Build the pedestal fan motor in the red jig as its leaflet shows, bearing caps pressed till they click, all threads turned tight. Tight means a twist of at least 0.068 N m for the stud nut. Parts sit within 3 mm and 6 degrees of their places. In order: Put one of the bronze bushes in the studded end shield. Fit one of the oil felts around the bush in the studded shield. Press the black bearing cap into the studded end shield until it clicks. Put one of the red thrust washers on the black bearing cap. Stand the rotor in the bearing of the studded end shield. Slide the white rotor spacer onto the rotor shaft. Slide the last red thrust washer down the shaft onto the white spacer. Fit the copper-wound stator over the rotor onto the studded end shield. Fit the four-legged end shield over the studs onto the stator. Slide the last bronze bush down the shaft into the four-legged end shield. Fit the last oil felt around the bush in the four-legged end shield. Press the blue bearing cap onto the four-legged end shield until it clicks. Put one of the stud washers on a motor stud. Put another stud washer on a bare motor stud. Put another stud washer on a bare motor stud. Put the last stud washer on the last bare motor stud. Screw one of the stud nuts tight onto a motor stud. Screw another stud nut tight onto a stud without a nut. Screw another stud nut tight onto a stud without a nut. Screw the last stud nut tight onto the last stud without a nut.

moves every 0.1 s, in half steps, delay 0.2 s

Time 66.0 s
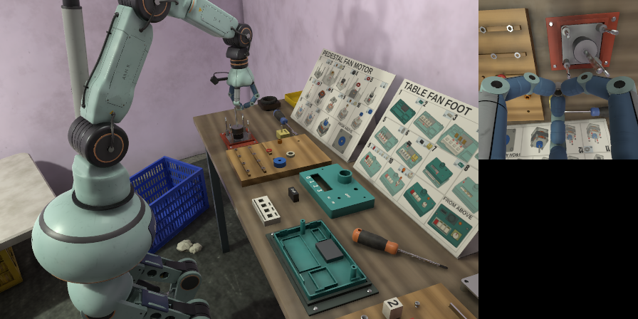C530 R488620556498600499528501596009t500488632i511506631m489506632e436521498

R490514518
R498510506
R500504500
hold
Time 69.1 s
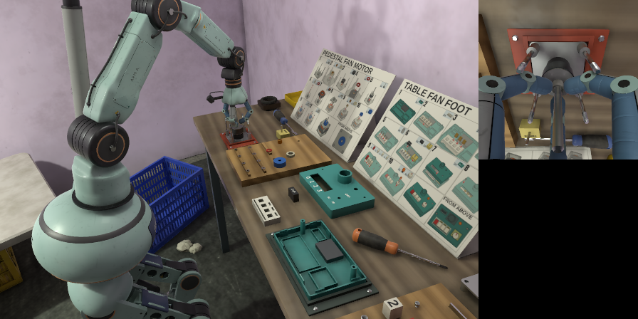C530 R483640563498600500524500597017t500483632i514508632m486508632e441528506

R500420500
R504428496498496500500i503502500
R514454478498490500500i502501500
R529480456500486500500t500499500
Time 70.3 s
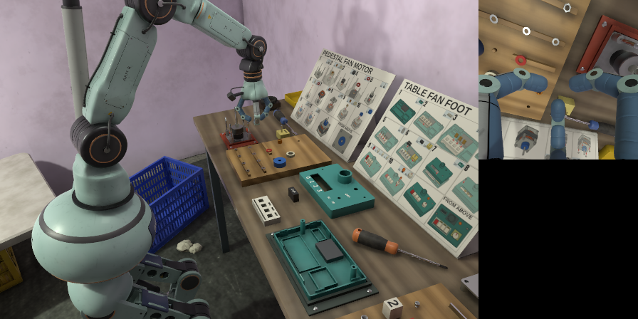C530 R502629534499600499490500599029t500478632i519511633m480511633e441522491

R527532456498484500500
R516524474498490500500
R508512488
hold
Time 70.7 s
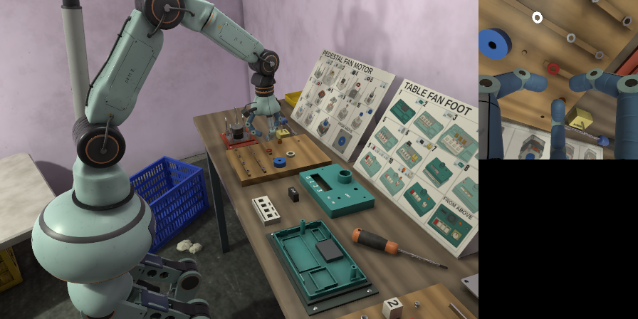C530 R510638522499600499475500597029t500478632i519511633m480511633e448525489

hold
R500500502
hold
hold
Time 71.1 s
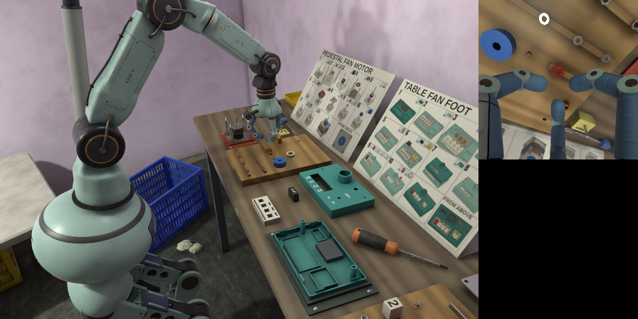C530 R510638522499600499474501597029t500478632i519511633m480511633e448525489

R500516500
R500532500
R500542500
R500546500502500500500
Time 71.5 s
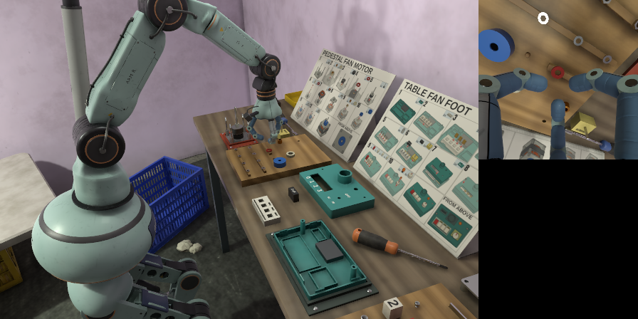C530 R510640522499600499474501597029t500478632i519511633m480511633e449526489

R500536500
R500522500
hold
R500502500
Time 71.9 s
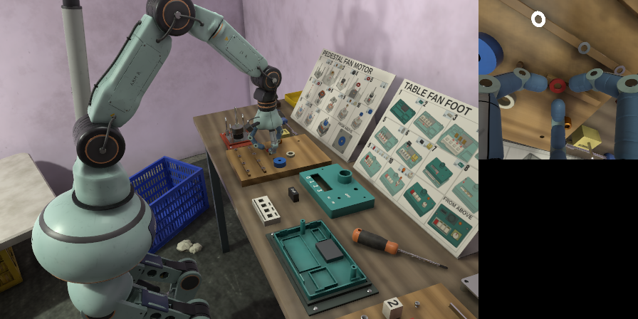C530 R510649522499600500474500597029t500478632i519511633m480511633e453530491

Rt500505500i496498500m505497500
hold
Rt500505500i496498500m505497500
Rt500504500i496497500m505497499
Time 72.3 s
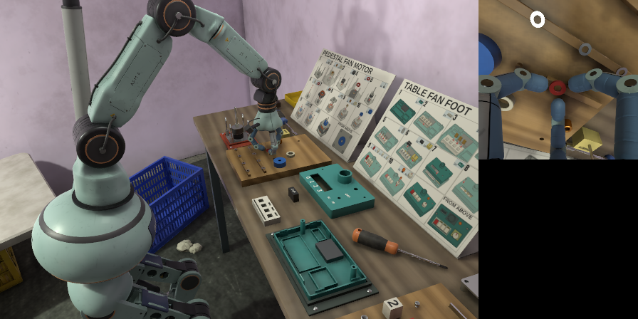C530 R510649522499600500474500597025t500480633i518510633m482510633e453530491

Rt500503500i496497500m505497499
Rt500503500i496497500m505498500
Rt500504500i495498500m504498500
Rt500501499i497499498m502499498
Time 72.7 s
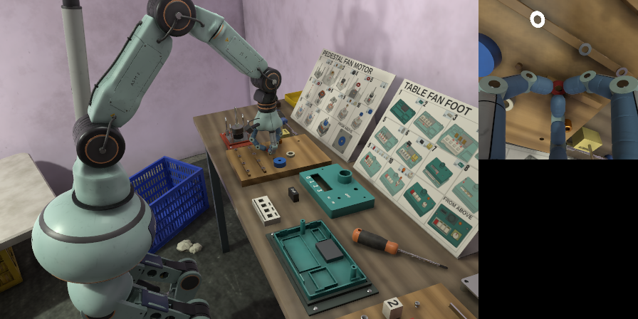C530 R510649522499600500474500597014t500485633i514507633m488507633e453530491

Rt500503497i495497496m505497496
Rm505497495
hold
Rt500503498
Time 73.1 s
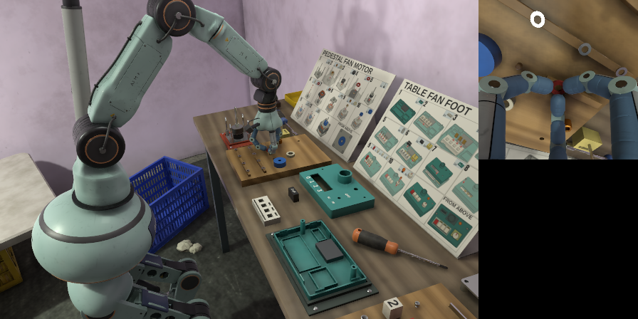C530 R510649522499600500474500597014t500485633i513507633m488506633e453530491

Rm505498497
hold
hold
R500492500
R500482500
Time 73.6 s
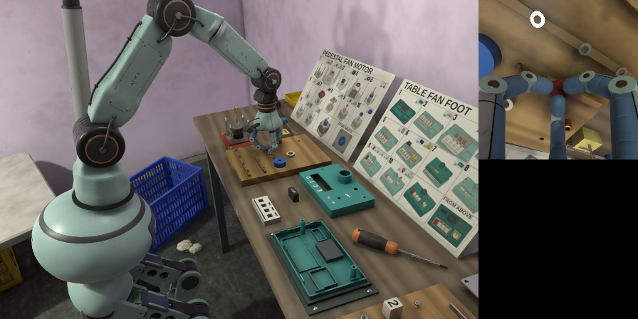C530 R510649522499600500474500597014t500484633i513507633m488506633e453530491

R498468502500502500500
R494456510500504500500
R482450530500512500500
R469448550500520500500
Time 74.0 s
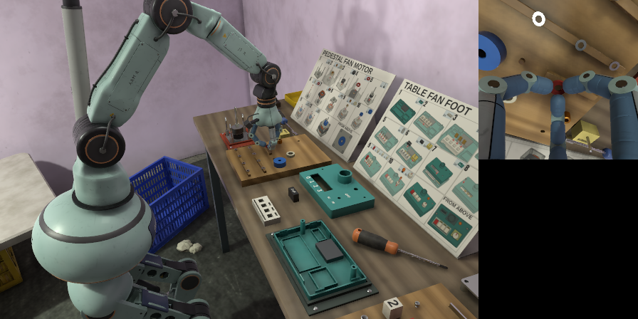C530 R509643523499600500476500597014t500484633i513507633m488506633e450527490

R459450566500524500500
R451448575500526500500
R449452577500526502500
R449456579500526502500
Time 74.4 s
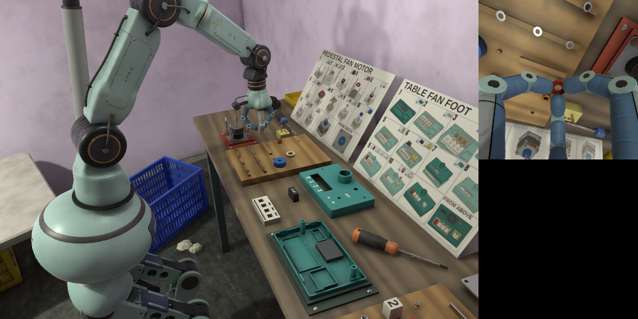C530 R502633534500600500491500600014t500484633i513507633m488506633e444523491

R449460581500528500500
R449464579500526500500
R453472571502522502500
R461482560502520502500
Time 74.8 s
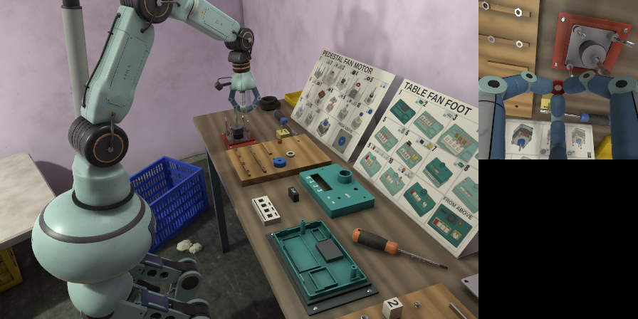C530 R491623552500600500511500599014t500484633i513507633m488506633e438521496

R478500536500512500500
R490514518500506500500
R496512506
hold
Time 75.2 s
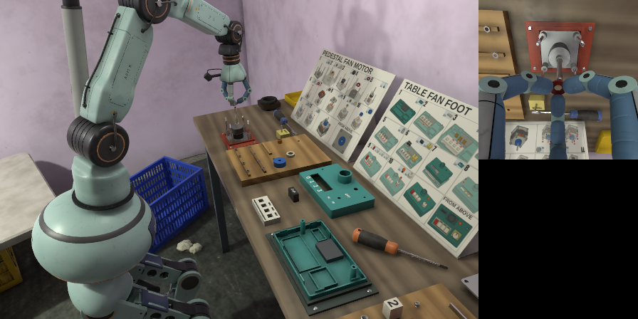C530 R484621563499600499523501597014t500484633i513507633m488506633e436522500

hold
hold
R500502498
R500504498502500502500
R500508498
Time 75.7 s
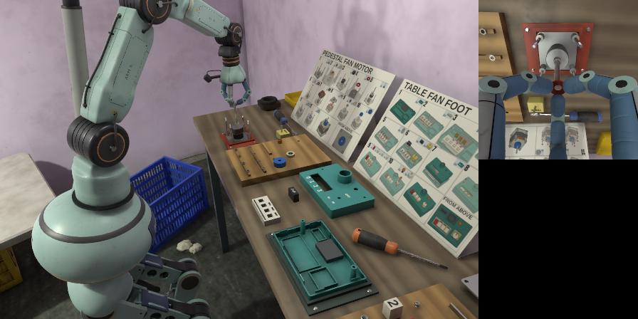C530 R483622563499600500524500597014t500484633i513507633m488506633e436523501

R502512500
R500518500
R500526500
R500538500
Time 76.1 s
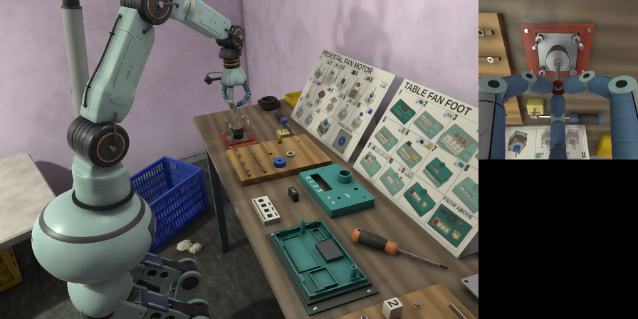C530 R483624563498600501524500597014t500484633i513507633m488506633e437523501

R500550500
R500554500
R500548500
R500536500
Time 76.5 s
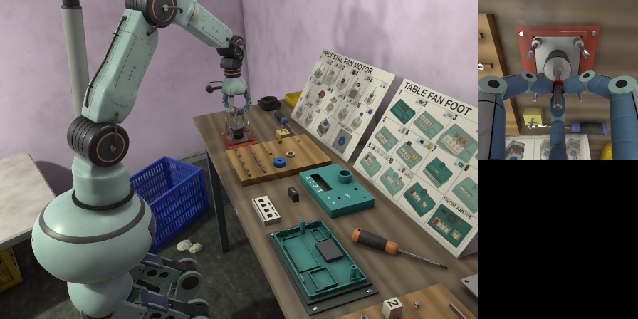C530 R483633563498600501524500597014t500484633i513507633m488506633e439525504

R500522500
hold
R500502500
hold
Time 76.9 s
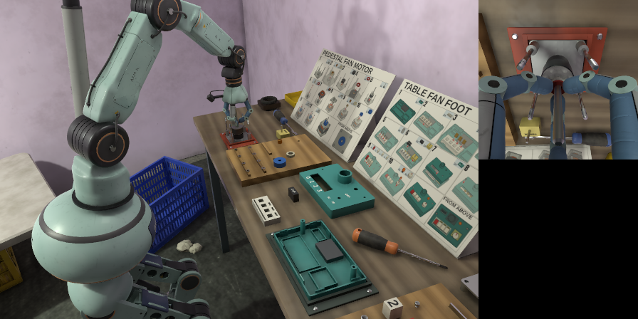C530 R483640563498600501524500597014t500484633i513507633m488506633e441528506

hold
R500500500t500501499i497499498m503499498
Rt500501500i499500500m501500500
R500498500t500498500i502501500m498501500
R500494500t500495500i504502500m496502500
R500484500t500494500i505503500m494504500
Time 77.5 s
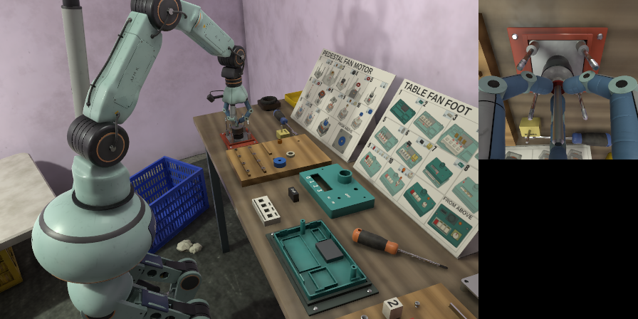C530 R483640563498600501524500597014t500484633i513507633m488507633e441528506

R500468500t500496500
R500446500t500499500
R500428500t500496500i504503500m495503500
R502432498t500488502i514508505m486508505
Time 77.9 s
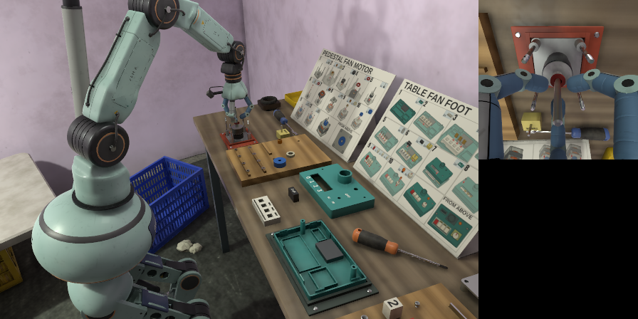C530 R483633563498600501524500597026t500479633i518510633m482510633e439526504

R504446492498500500500t500483510i522513513m478513513
R514460474498502500500t500466513i529517512m471517512
R529470452500504500500t500465510i526515507m474515507
R539478432500504500500i520511502m480511502
